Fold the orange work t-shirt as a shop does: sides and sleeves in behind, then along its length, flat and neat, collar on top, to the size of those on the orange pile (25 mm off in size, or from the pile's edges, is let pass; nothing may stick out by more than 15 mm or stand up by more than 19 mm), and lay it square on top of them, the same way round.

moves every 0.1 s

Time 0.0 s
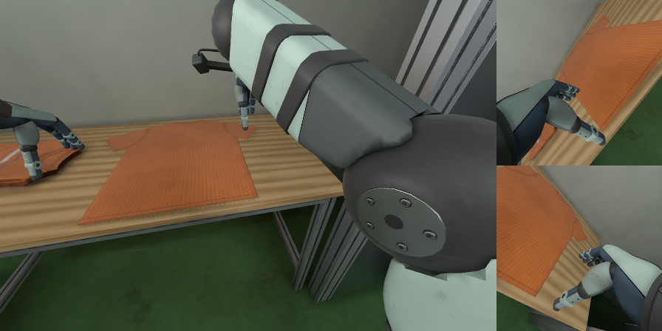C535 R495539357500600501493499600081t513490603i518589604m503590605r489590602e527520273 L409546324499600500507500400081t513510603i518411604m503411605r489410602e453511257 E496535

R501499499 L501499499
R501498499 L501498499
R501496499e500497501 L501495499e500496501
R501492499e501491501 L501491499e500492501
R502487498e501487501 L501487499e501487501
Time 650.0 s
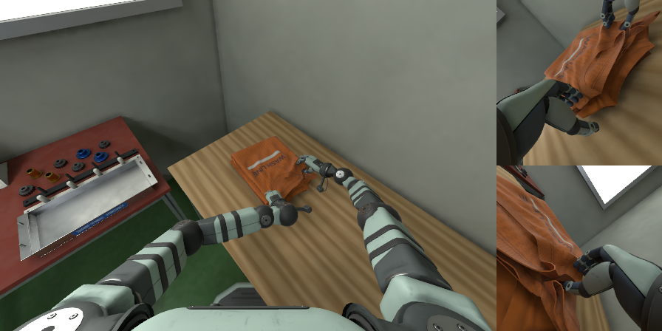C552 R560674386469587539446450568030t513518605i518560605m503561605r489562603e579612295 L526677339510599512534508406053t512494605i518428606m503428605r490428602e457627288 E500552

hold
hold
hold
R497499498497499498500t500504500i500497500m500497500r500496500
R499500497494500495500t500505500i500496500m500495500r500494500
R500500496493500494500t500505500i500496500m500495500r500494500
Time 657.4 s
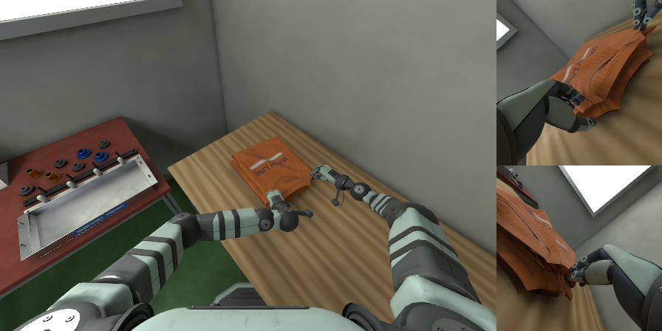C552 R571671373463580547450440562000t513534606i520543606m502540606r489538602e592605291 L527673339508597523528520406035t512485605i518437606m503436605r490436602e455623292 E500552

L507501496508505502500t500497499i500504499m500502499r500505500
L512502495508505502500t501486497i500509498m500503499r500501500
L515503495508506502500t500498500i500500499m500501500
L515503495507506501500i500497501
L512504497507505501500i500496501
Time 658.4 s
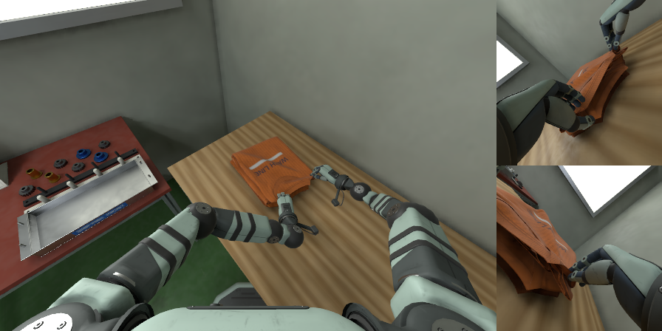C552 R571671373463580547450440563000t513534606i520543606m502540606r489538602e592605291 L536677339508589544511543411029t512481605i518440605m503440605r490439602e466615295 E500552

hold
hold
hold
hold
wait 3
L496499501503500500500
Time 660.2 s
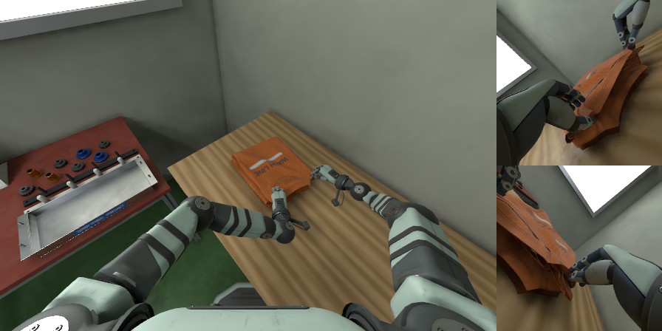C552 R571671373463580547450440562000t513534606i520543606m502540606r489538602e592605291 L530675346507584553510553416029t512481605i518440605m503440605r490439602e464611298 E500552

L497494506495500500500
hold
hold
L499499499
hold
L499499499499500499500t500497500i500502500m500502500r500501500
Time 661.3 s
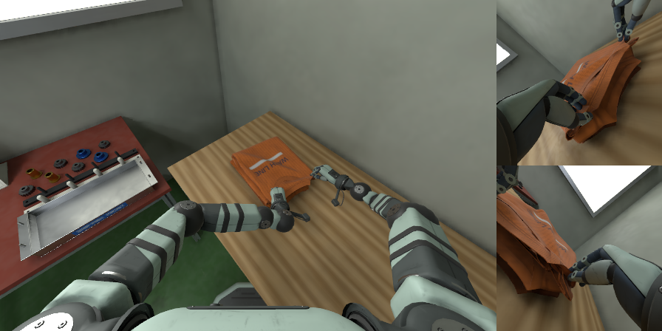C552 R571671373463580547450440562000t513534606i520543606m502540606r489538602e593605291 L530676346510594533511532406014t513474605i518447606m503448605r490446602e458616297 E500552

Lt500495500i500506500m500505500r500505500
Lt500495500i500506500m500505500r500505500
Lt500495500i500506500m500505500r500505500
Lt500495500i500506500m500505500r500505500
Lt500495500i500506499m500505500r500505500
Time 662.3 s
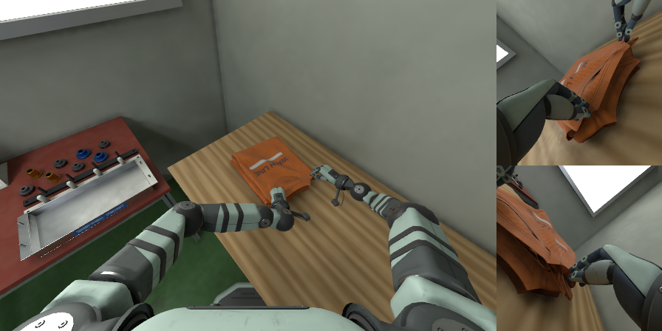C552 R571671373463580547450440562000t513534606i520543606m502540606r489538602e592605291 L530676346510594532511531406000t512468606i519457606m503457607r489461603e457616297 E500552

Lt502476492i498512495
Li498512495
hold
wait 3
L500497498502498500500
L500495496504496501500
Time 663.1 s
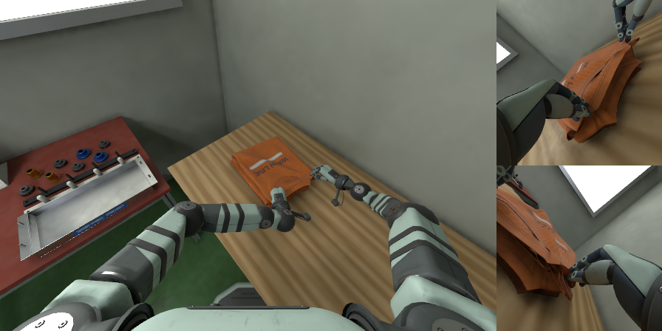C552 R571671373463580547450440562000t513534606i520543606m502540606r489538602e593605291 L530676345509594534513533406000t512467606i517456606m504456607r490462602e458616296 E500552

L501494493505496501500
L503494491505496500500
L503495491505495501500
L504496491504495501500
L502498493
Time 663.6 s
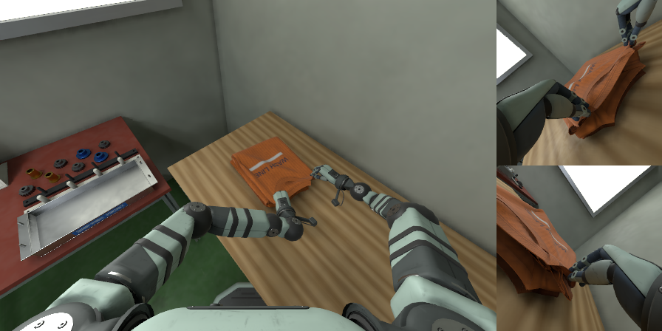C552 R571671373463580547450440563000t513534606i520543606m502540606r489538602e592605291 L532674342505591542520540411000t512467606i517457606m504456607r490462602e463616296 E500552

hold
hold
hold
hold
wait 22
R499499497 L501500497
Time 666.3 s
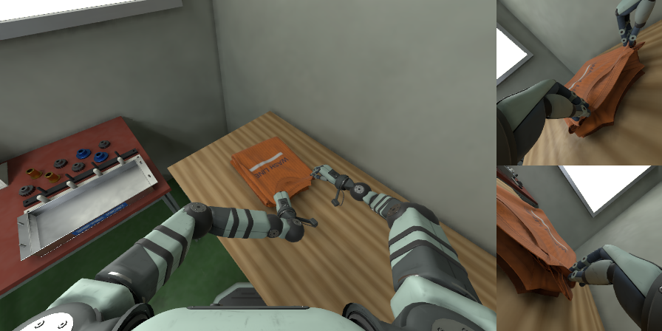C552 R571671373463580547450440562000t513534606i520543606m502540606r489538602e592605291 L532673341505591542520540411000t512467606i517457606m504456607r490462602e464616295 E500552

R500500495 L502500494501500500500
R502501493 L503501492502501500500
R502501492 L504501491502502500500
R501501493 L504502491502502500500
R501502494 L503502492502502500500
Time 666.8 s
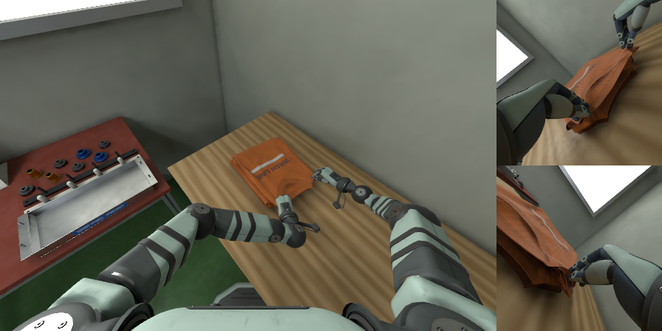C552 R572672371463580547450440562000t513534606i520543606m502540606r489538602e593606290 L534674339505590544518543411000t512467606i517457606m504456607r490462602e466615295 E500552

R501503494 L502502494501502500500
R501502495 L501502496500502500500
hold
hold
hold
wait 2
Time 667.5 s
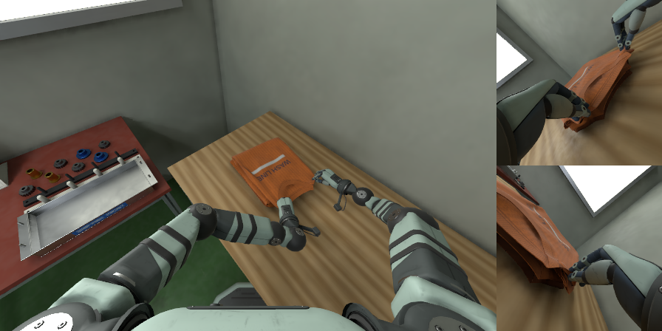C552 R573674370463580547450440563000t513534606i520543606m502540606r489538602e593607289 L535676337506589545515544411000t512467606i517457606m504456607r490462602e466615295 E500552

R497500497 L498501497501501500500
R497501496 L496503496501502500500
R496502496 L495503497500503500500
R496501497 L495502497
R497500497 L496501498500501500500
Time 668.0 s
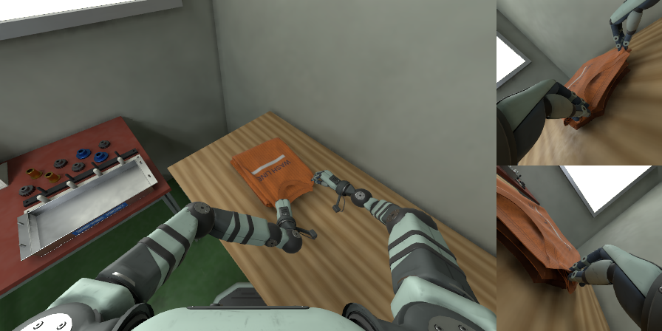C552 R572675369463580547450440562000t513534606i520543606m502540606r489538602e593608289 L534677336507589545512544411000t512467606i517457606m504456607r490462602e465615296 E500552

hold
hold
hold
hold
R499498498496500497500t501517495i497492497m502497498r500502501 L499499497496500499500t502482494i500509497m500506497r500497500
R500498497493500494500t500501499i499504500m501508500r499511501 L500498496492500499500t501498499i501495501m499494499r499490501
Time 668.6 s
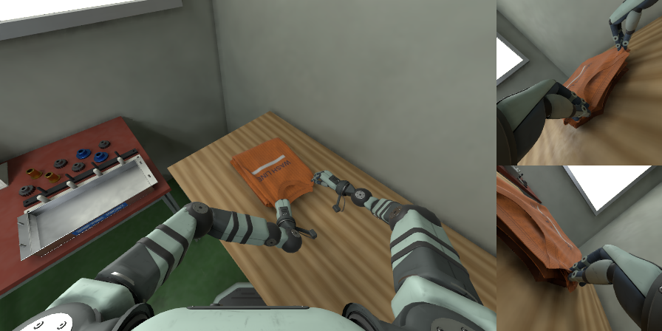C552 R572676369464582545449442564000t513535606i519544606m502541606r489539602e593606290 L534677335508590543512542410000t512467606i518458606m503456607r490461602e464615296 E500552

R501496496491500493500t500483499i500520501m501520500r499526502 L500497495491500499500t501516499i500480500m500479500r499479501
R500496495491500493500t501477499i499520500m500524499r500527500 L500497495491500499500t501519498i500476500m500479498r500472501
R501496496492500493500t500478499i499519499m501518499r501517499 L500497495492500499500t500521498i499481499r501480499
R501497496492500494500i499509498m501510499r501507498 L499496496494500499500t500512499i500489499m500493499
R501497497494500495500m501503499 L499497497495500499500t500505500
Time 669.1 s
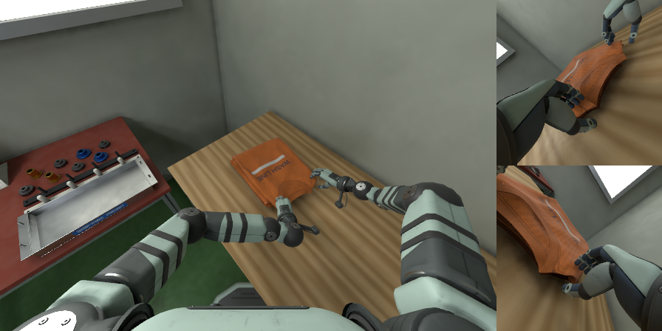C552 R574675367476592531443461572043t512512605i517567605m503567605r489567602e595590296 L534676333510596528513526404043t513489604i518433606m503433605r490432602e459620294 E500552

R500497497496499497500 L499498498497500499500t500501500
hold
R499498499499500499500 L500498498
hold
L499499499
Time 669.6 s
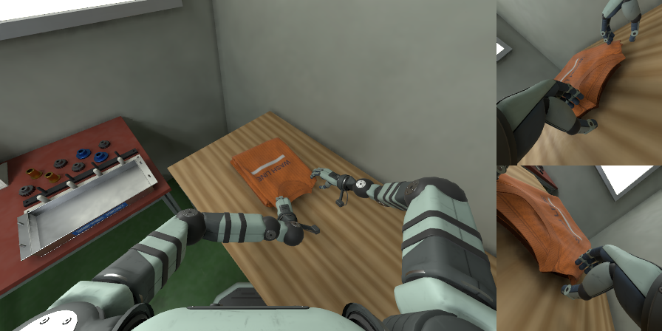C552 R574675366478593528441465573044t512511605i517568605m504567605r489568602e594587297 L534676332511596526513525404044t513489604i518432606m503433605r490432602e459621293 E500552

hold
hold
R499495499499501500500t500505500i500496501m500497501r500496500 L499496499499500500500t500496500i500503500m500504500r500504500
R498491499498503499500t500504499i500498500m500499500 L499492500498501500500t500497500i500501500m500501500r500505500
R498488500498504498500t501508499i500496500m500498500 L499489500498501500500t500493499i500504499m500502499r500504500
R497486500497504497500t500502500i500498500m500498500 L498488501497501500500t500498500i500503500m500502500
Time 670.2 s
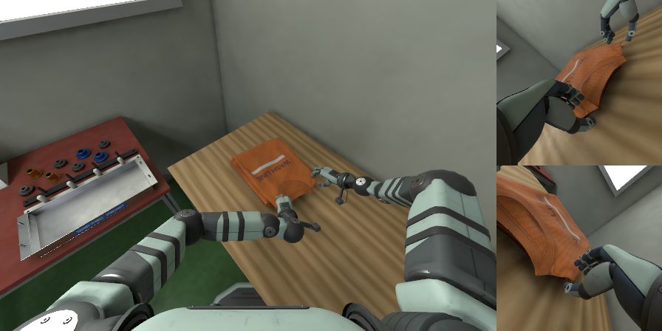C552 R574671366481595526444468576036t513517604i517564605m504565605r489564602e594582298 L535673332511597523512522403036t513484604i518435605m503435605r490436602e458621293 E500552

R496485500496505497500t500502500i500498500 L498487502497502501500t500498500
R496486501495505497500t500507499i500495499m500497499 L498487504497502501500t500493499i500504500m500503500
R496488502494507497500t500499500i500499500m500499500 L498487506496502500500t500501500i500501500m500501500
R496489503493509497500i500501500 L497489509495503501500
R494489505492510498500 L496489513495504501500
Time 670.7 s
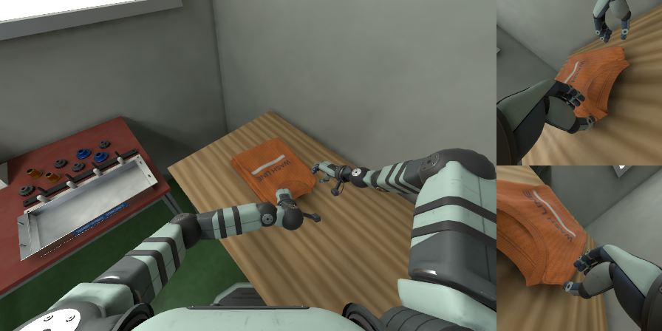C552 R573665368489598517454480586033t513517604i517563605m504563605r489564602e591569300 L534666336510598515507514401033t513483604i518437605m503437605r490436602e456624291 E500552

R493489508492511498500 L496489518495504501500e502506495
R491491510492511498500 L495491522495503501500e504504496
R490492511492510498500 L495491526495503500500e507499499
R490493512492510498500 L494492528495504500500
R490494512493509498500 L494493527495504501500
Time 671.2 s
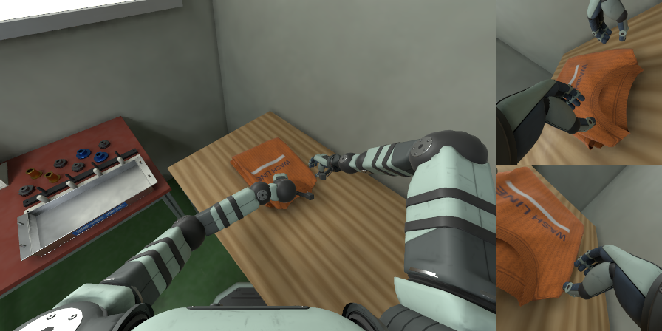C552 R569661373494600504471495596035t513516604i517563605m504563605r489564602e583561303 L531662349509600503500503400035t513484604i518437605m503437605r490436602e458624290 E500552

R491495510495507499500 L495494523497503501500
R493497507496506499500 L496496518498502500500
R496498503 L498497509
R497498500499501500500 L498498502500500500500
hold
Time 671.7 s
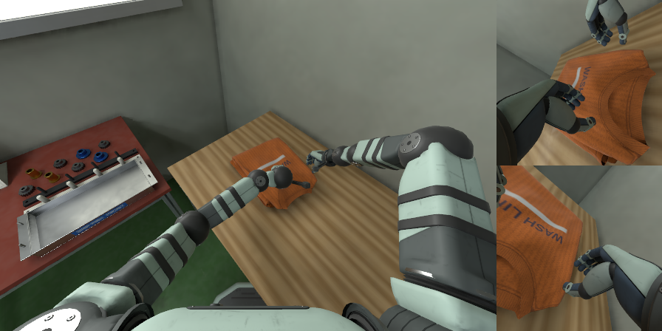C552 R566660376495600499478500598035t513516604i517563605m504563605r489564602e578560305 L530661356509600500497500400035t513484604i518437605m503437605r490436602e461621292 E500552

hold
L499499499
hold
R500500499 L499499500
R500500499
R500500499
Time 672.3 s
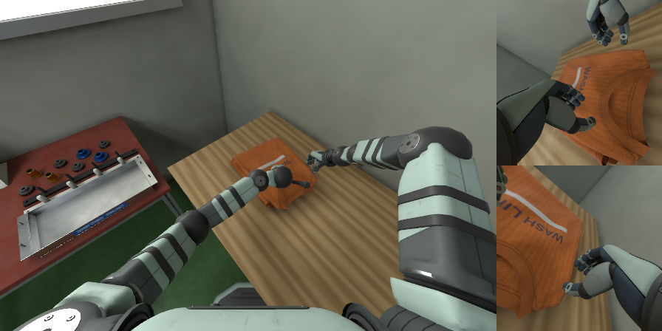C552 R567661376495600499478500598035t513516604i517563605m504563605r489564602e578561305 L530661356509600500498500400035t513484604i518437605m503437605r490436602e461621292 E500552

hold
hold
hold
B502502500
B510508500
B520516500
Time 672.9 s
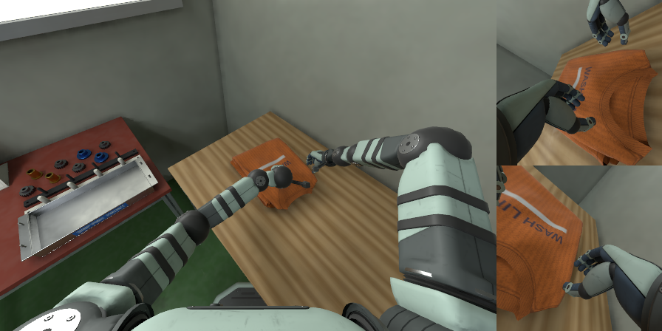C552 R566661377494600499478500598035t513516604i517563605m504563605r489564602e577561307 L530660357508600501497501400035t513484604i518437605m503437605r490436602e460621294 E500552

B530525500
B538532500
B543536500
B545537500
B545537500
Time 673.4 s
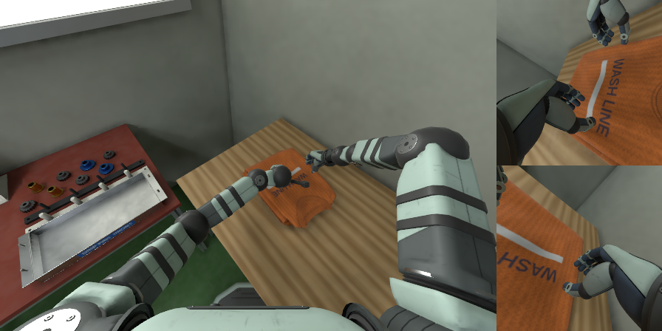C552 R566661377495600498478500598035t513516604i517563605m504563605r489564602e576561308 L530661356509600500498500400035t513484604i518437605m503437605r490436602e459621294 E500552

B542535500
B536531500
B528524500
B519516500
B509507500
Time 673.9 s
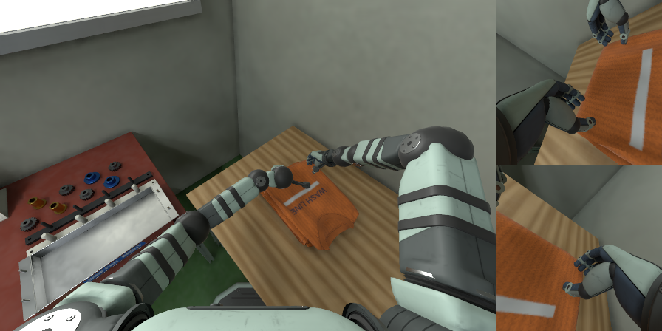C552 R568661375495600498478500598035t513516604i517563605m504563605r489564602e580560303 L531661355509600500498500400035t513484604i518437605m503437605r490436602e463621290 E500552

hold
hold
hold
hold
hold
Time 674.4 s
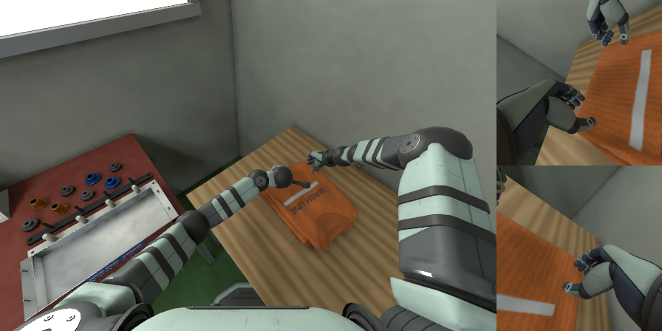C552 R567661376494600499478500598035t513516604i517563605m504563605r489564602e577561306 L530661356509600500497501400035t513484604i518437605m503437605r490436602e461621293 E500552

hold
hold
hold
hold
R499502499 L499502499
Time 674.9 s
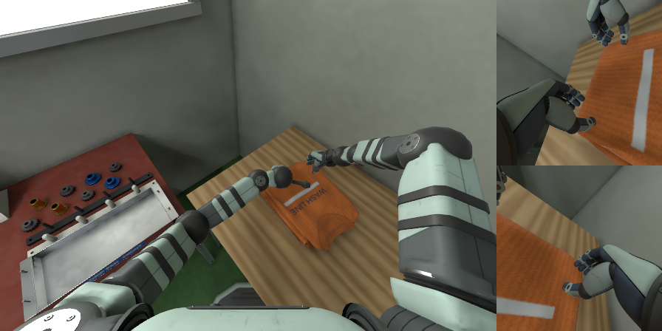C552 R567661376495600499478500598035t513516604i517563605m504563605r489564602e578561305 L530661356509600500498501400035t513484604i518437605m503437605r490436602e461621292 E500552

R498506499 L498507500
R498509499 L497510500
R498511499 L498512499
R498513498501500500500 L499513498
R499514498 L499515498
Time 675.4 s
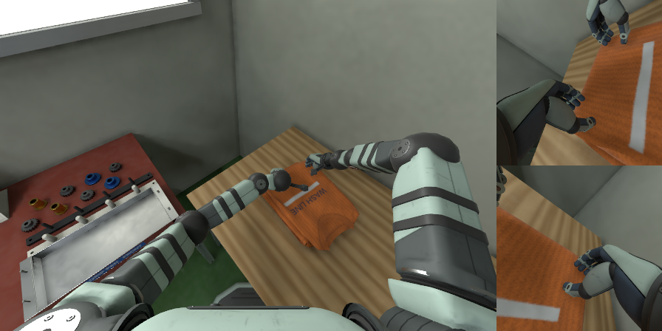C552 R567665376495600499478500598035t513516604i517563605m504563605r489564602e578566306 L530666356509600500498500400035t513484604i518437605m503437605r490436602e461621292 E500552

R499514498 L499515499
R498514499501500500500 L499515499
R498513499 L499514499
R498512499 L498512499
R498510498 L499509499
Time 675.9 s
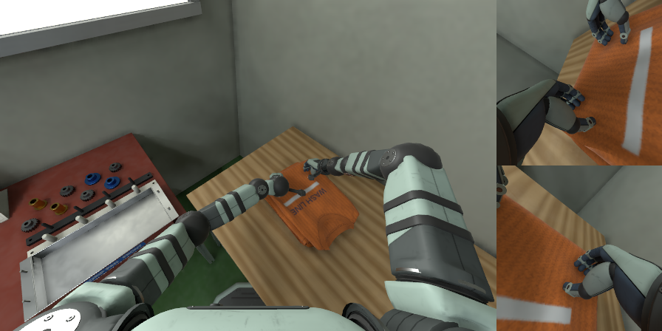C552 R566674376494600500478499598035t513516604i517563605m504563605r489564602e577573307 L530675356509600500498500400035t513484604i518437605m503437605r490436602e461621292 E500552

R499507498 L499508498
hold
R499501498t500499500
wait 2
Rt500499501 L499500499
hold
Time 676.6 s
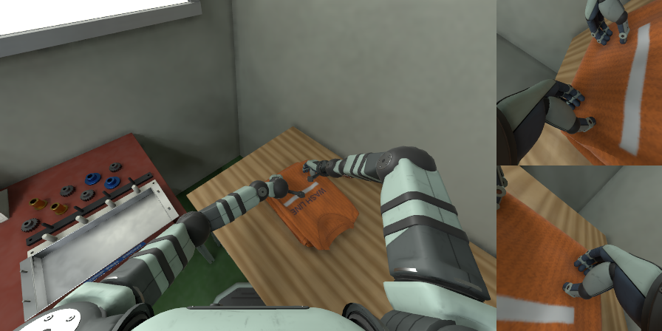C552 R566676377494600500478498598035t512516604i517563605m504563605r489564602e577575307 L530677356509600500498501400035t513484604i518437605m503437605r490436602e462622292 E500552

R499501498m499501500 L499501499
R499502498500499500500 L499502499
R498502499 L497501499500499500500m501499500
R496502499500499500500 L496500499499498500500t500501501
R494501500500498500500t501499500m500501501 L495501498499498500500
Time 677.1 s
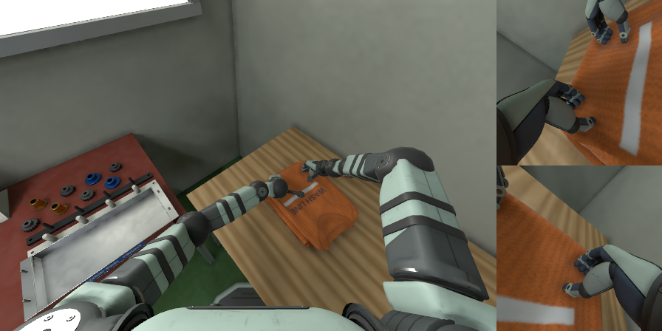C552 R565676377494600501477498597036t511515605i517563605m503563605r489564602e576576308 L529678356509600500499500400035t513484605i518437605m504437605r490436602e461622292 E500552

R494501500 L495501498500498500500
R494502500500498500500m501501501 L495501499r499500499
R493501500500498500500m501502501 L494501499500498500500m499500500
R493501500500498500500i501500501 L494500498i499499500
R493501500500498500500t503502500 L494500498500498500500r500499500
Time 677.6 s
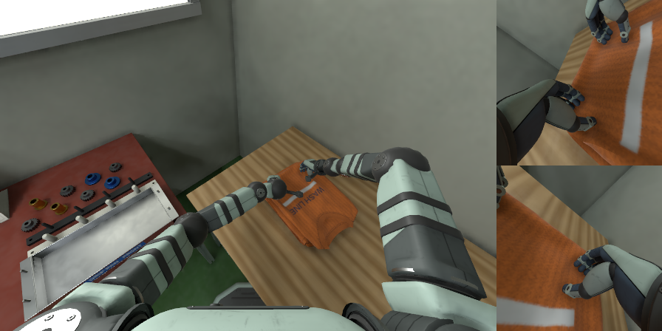C552 R563676378494600501474498596037t511514605i518563605m503562605r489564602e575576308 L527678356509600500502500400035t513484605i518437605m504437605r489437601e460622292 E500552

R493501500500498500500t503502499 L495500499500498500500t499501499
R492501500500498500500i500501500m500503501 L495501499500498500500
R492501500500498500500t502502499 L494501499500498500500t498501499r500500501
R493501500500498500500m500504501 L494500499500498500500
R493501500499498500500t500501500m501504501 L494500499500498500500
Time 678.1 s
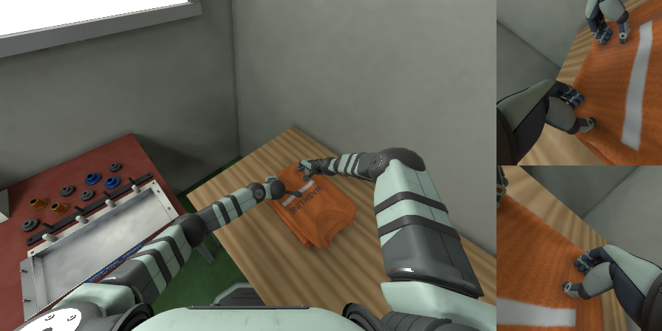C552 R560677379495600501471498596034t514516604i518563606m503562605r489564602e573577309 L525678356509600501506500400036t512485604i517436605m503437605r489436602e458623291 E500552

R493500500499498500500 L495500499500498500500t499500500i501500500
Rm501504501
Rt499500501m500504501
Rm500504501
L498500499
R498501499i500501499 Lt499499501
R496501499500499500500 L496501499500499500500i500501500r501500500
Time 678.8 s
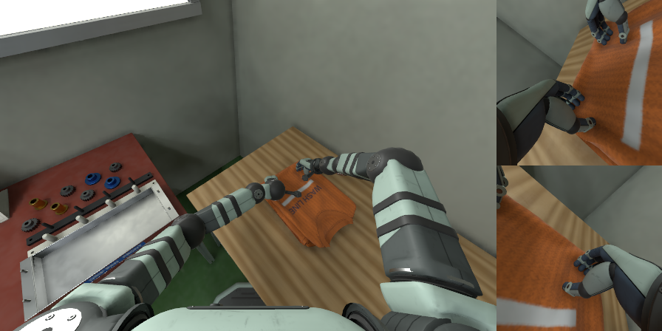C552 R559676379495600500469498595035t513516605i518563605m504563605r489564602e573577309 L525678355509600501507500400036t512485605i518437605m503437605r489436602e458624291 E500552

R494501499t499499500 L495501499
R493501500500498500500 L494500498500499500500
R493501500i500500501r501500500 L494500498500498500500i499500500
R492500499500498500500m500503501 L494501499r499500500
R493500499 L494501499499498500500
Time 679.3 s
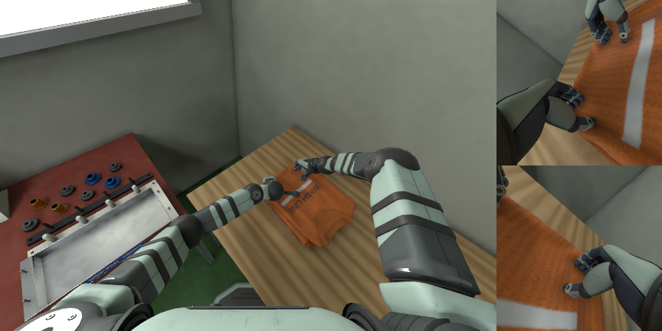C552 R557676379495600501467498594037t512515605i518564605m504564605r490564602e571577309 L523678355509600501509501400035t512484605i517437605m503437605r490436602e456624291 E500552

R495501499i500499500 Lr499501500
Rt501501500 L497500499500500500500
Rt501501499 L498500499t500501499
Rm500503500r499500500 Lm500500501
hold
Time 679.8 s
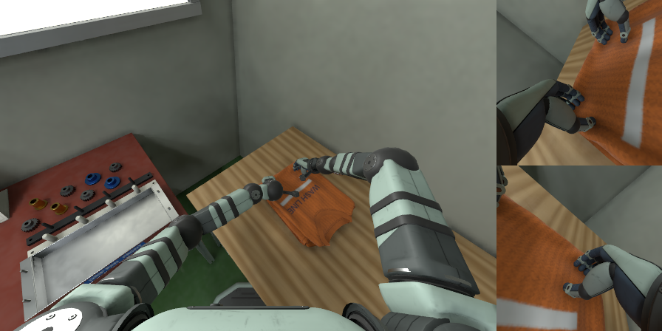C552 R556677380495600501467498594036t512515604i518563606m503564605r490564602e571578309 L522678355509600501510500400035t513484604i517437605m503437605r490437602e456624291 E500552

Rt501501500 Li501500500
Rm500502501
hold
Lr499500500
R498498498t502500501 L499498499
R498495498m500501501 L499496499m499500499
R499491499 L498491499r500499500
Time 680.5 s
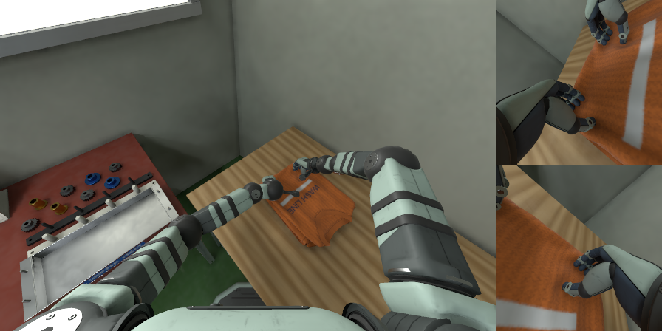C552 R556675379495600500466498594036t514516605i518563606m503565606r489563602e571577309 L522677355509600501510500400035t513485604i518437605m503437605r489437602e456624290 E500552

R499487499 L498487499
R499481499t499500500m500499500 L499482499
R500477499 L500477498m501500500r501500500
R500475499 L500474498
R499475498 L500474499
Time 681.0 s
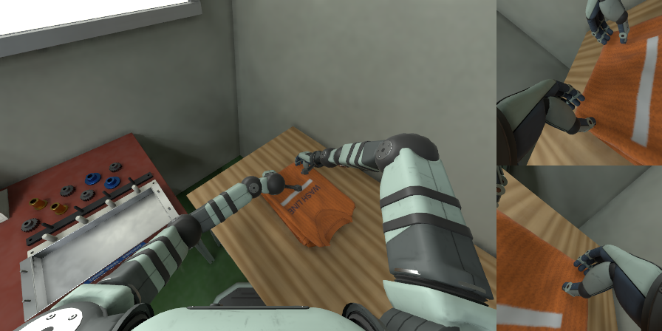C552 R556665379495600500466498594035t513516605i518563606m503564606r489563602e572567308 L522666354509600501510500401035t513485604i518437605m504437605r490436602e455624291 E500552

R499477499 L499477500
R499480499 L499480499
R499488499 L499488499
R499495499
R499498499 L499499499
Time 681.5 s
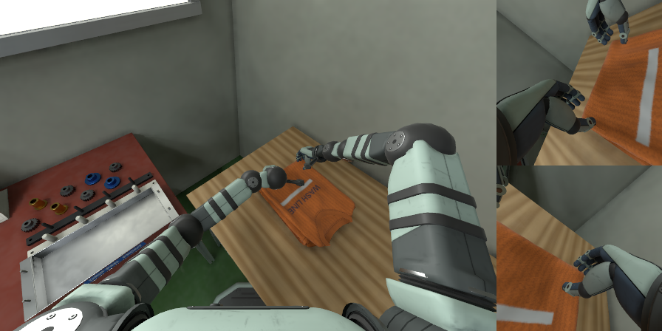C552 R556658379495600500466498594035t513516605i518563606m503564606r489563602e573561307 L522659355509600501510500400035t513485604i518437605m504437605r490436602e457624291 E500552

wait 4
R498498499
hold
hold
hold
R504497492 L499496491
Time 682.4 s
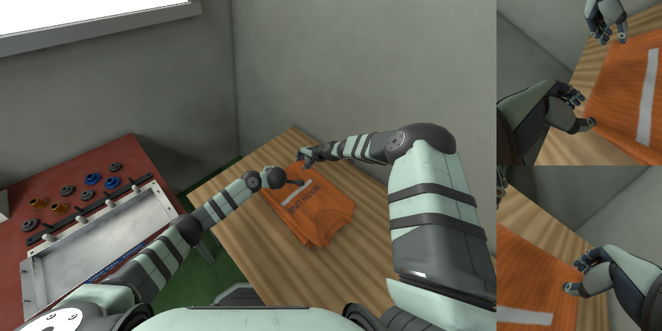C552 R556658379495600500466498594035t513516605i518563606m503564606r489563602e573560307 L522659355509600501510500400035t513485604i518437605m504437605r490436602e457624291 E500552

R509495485499500500500 L499493483500501500500
R511493482 L499492480500502500500
R511492482 L499492481
R510493483 L498493482500501500500
R510494484 L498493483500502500500
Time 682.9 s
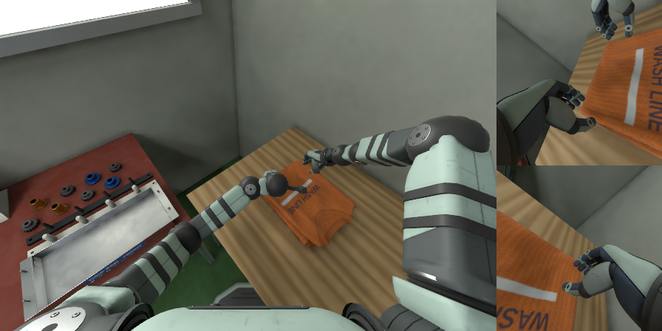C552 R562655371495600500467499594035t513516605i518563606m503564606r489563602e578554304 L522656346509600501508500400035t513485604i518437605m504437605r490436602e455628287 E500552

R510494484499499500500 L499493482500502500500
R510494485 L500493483500502500500
R506496490499500499500 L500495489
R501498496
hold
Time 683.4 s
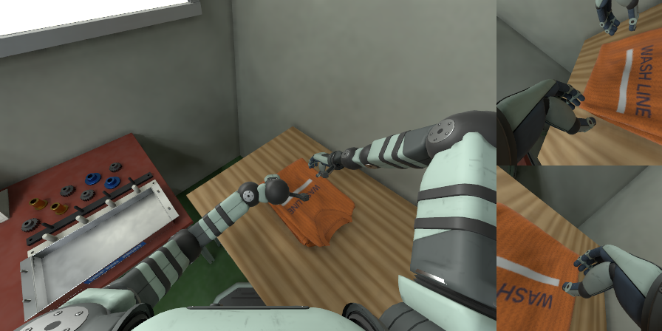C552 R566653366495600498466500594035t513516605i518563606m503564606r489563602e580550301 L523653339509600501505500400035t513485604i518437605m504437605r490436602e455631283 E500552

R499499499500500500500
hold
L499499498
hold
R500499499
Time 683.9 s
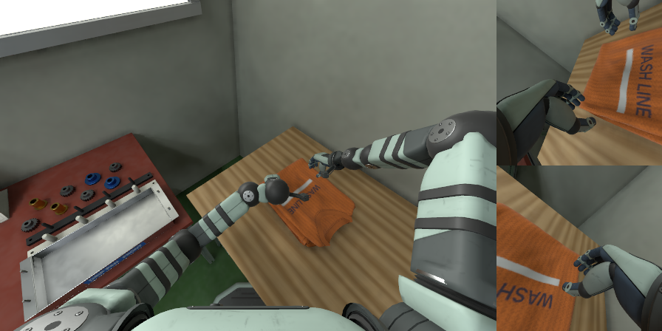C552 R566653365495600498466500594035t513516605i518563606m503564606r489563602e581550301 L523653339509600501505500400035t513485604i518437605m504437605r490436602e455631283 E500552

hold
hold
hold
R504496492 L498496492500501500500
R509494485 L498493485500502500500
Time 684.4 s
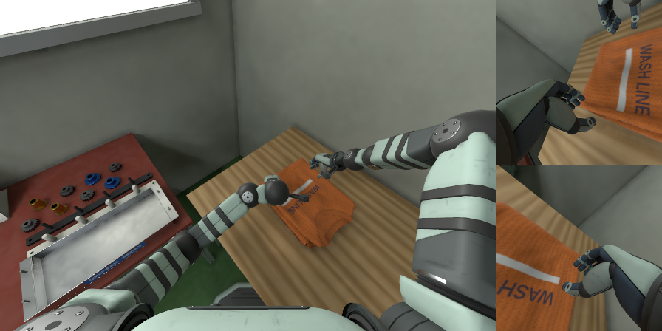C552 R568652363495600498466500594035t513516605i518563606m503564606r489563602e582549300 L522652337509600500504500400035t513485604i518437605m504437605r490436602e456632282 E500552

R511492482 L498491482500503500500
R511493481e513493490 L498492482500503500500
R511493482 L498492483500503500500e497506492
R510493484 L497493484500503500500e497506493
R511493484 L497493483500503500500e500506491
